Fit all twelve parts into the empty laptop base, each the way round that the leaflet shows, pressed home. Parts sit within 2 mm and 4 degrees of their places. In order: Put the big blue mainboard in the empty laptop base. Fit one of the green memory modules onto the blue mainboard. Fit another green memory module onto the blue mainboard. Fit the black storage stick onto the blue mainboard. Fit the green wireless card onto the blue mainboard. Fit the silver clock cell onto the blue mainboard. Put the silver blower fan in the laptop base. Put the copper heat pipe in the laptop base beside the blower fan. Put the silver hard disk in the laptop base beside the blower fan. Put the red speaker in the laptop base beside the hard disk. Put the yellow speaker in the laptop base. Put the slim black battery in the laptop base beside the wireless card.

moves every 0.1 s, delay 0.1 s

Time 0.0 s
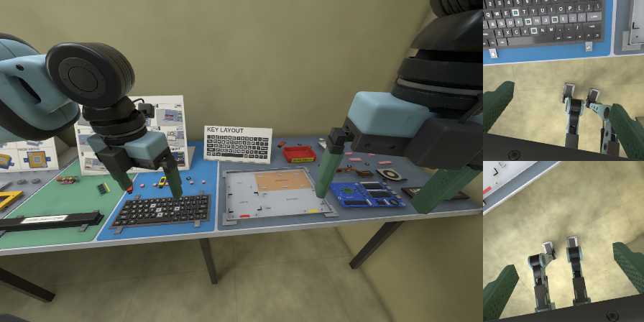C536 R544542289500600500598500479110e611506256 L456562313500600500598500479110e383521289 E512536

hold
R500498500e500503503 L500498500
R500493500e499507508 L500493500e501504504
R500487499e498507510 L500487500e502505506
R500482499e497503510 L500482500e503500505
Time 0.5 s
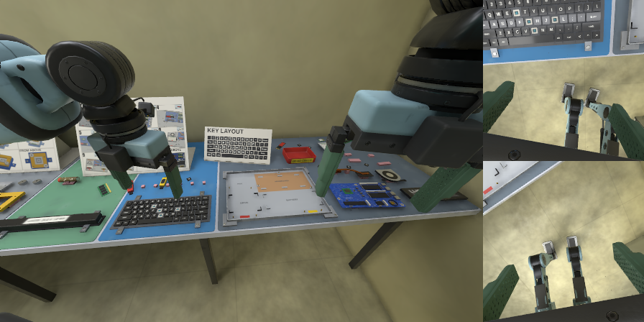C536 R544541290500600500598500479110e611509258 L456562313500600500598500479110e384524290 E512536

R500476500e495497509 L500476499501500500500e504494504
R500475500501500500500e495493507 L500475500e504491503
R500477500e495490505 L499477500e504489502
R500479500e495489504 L500479500e503487501
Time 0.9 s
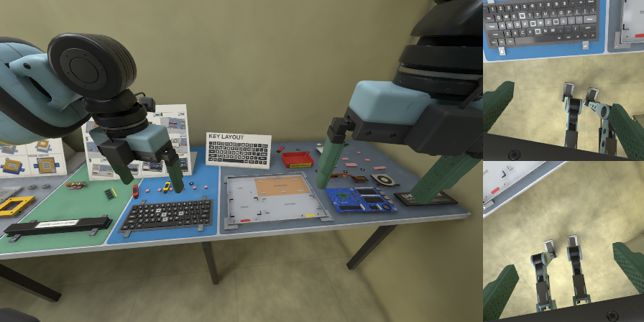C536 R545539292500600501598500479110e610517264 L457560315501600501598500479110e386530294 E512536

R500480500e496488503 L500480500e503487501
R500480500e496486502 L500479500e503486501
R500478500e496483500 L500477500e503484501
R500481499e497484499 L500481500e503486500
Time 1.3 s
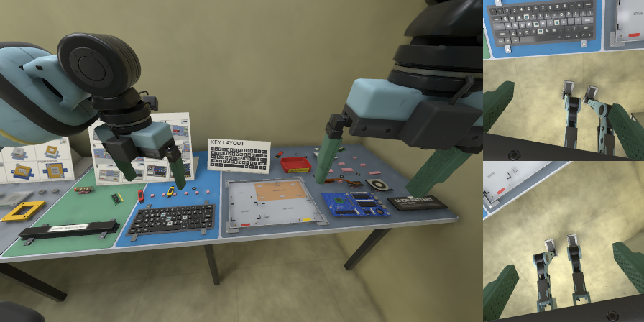C536 R545539294500600501598500479110e609521268 L457560318501600501598500479110e387534297 E512536

R500484499e498485499 L500484500e502489500
R500481500e498481498 L500481500e503486500
R500478500e498477496 L500478500e503484499
R500480500e498478496 L500480500e503485499
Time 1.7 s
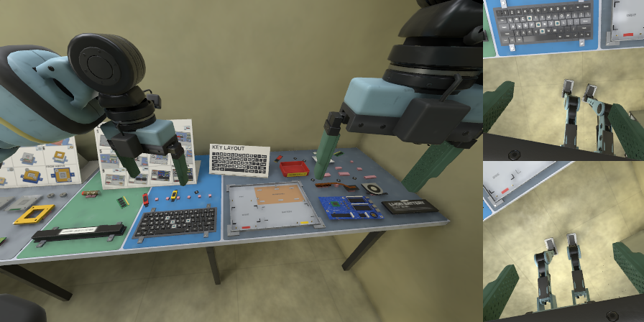C536 R546539297500600501598500479110e608522270 L458560321501600501598500479110e389537300 E512536

R500481500e498480496 L500481500e503486499
R500484501e498483497 L500484500e503488499
R500489501e499487497 L500489500e503492499
R500494501499500500500e500489497 L500495501499500501500e503496498
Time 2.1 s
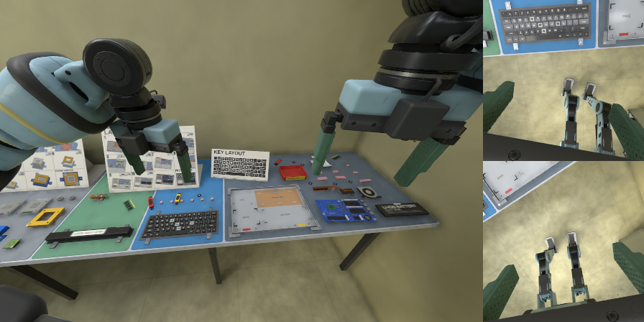C536 R547541301500600501598500479110e609523272 L459561324501600501598500479110e391540303 E512536

R501500501 Le503502500
L500501501
hold
hold
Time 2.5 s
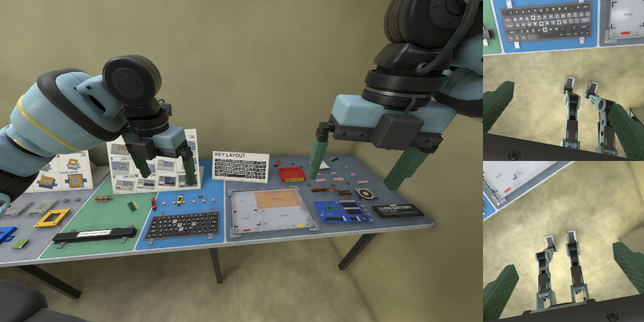C536 R547545303500600499598500479110e609525273 L459566327500600500598500479110e393544305 E512536

hold
B501499501
B507496505
L501500500 B517491511
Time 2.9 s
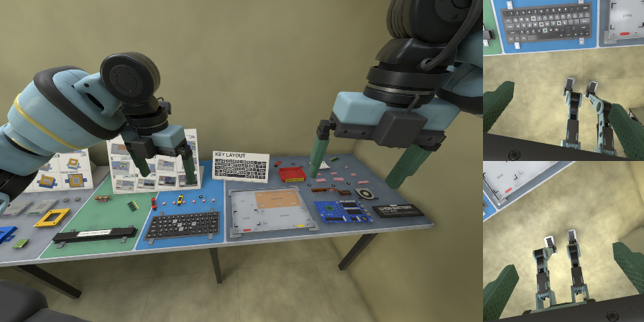C536 R547545303500600500598500479110e609525273 L459565327500600500598500479110e393544305 E512536

B528486517
B537481523
B544477528
B550474532
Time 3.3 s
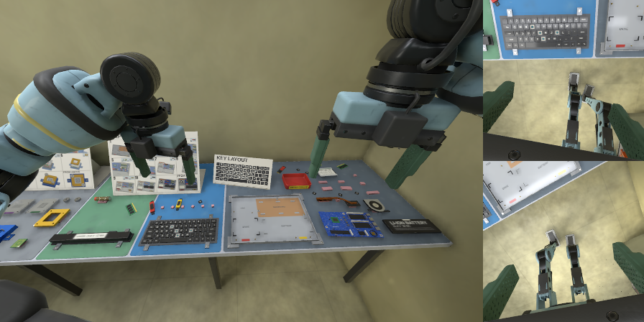C536 R547545303500600500598500479110e608525270 L459565327500600500598500479110e392544304 E512536

B554472535
B556471537
B557471537
B557472536
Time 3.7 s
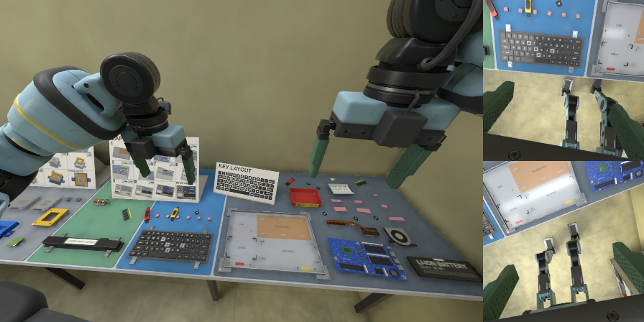C536 R547545303500600500598500479110e607525269 L459565327500600500598500479110e392544304 E512536

B554473535
B549475532
B543478528
B535482523
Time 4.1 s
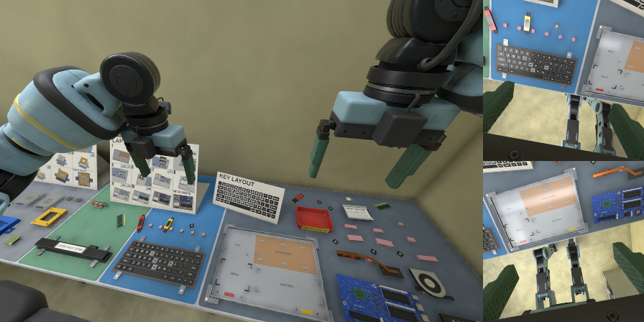C536 R547545303500600500598500479110e608525269 L459565326500600500598500479110e392544303 E512536

B526486517
B517491511
hold
hold
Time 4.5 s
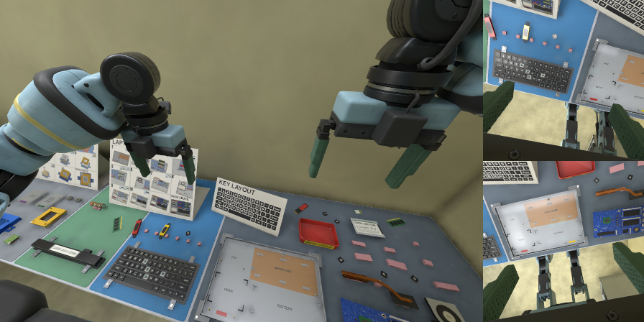C536 R547545303500600500598500479110e608525272 L459565326500600500598500479110e392544304 E512536

hold
hold
hold
hold
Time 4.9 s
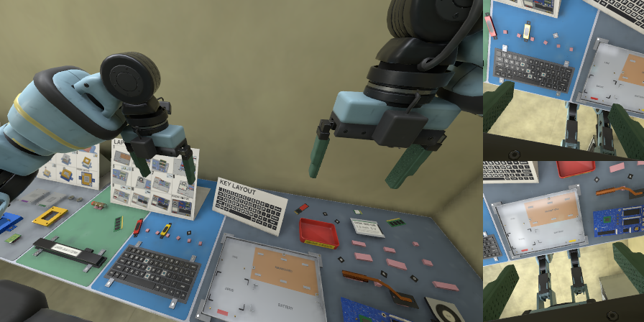C536 R547544303500600500598500479110e609525273 L459565327500600500598500479110e393544305 E512536

hold
hold
hold
hold
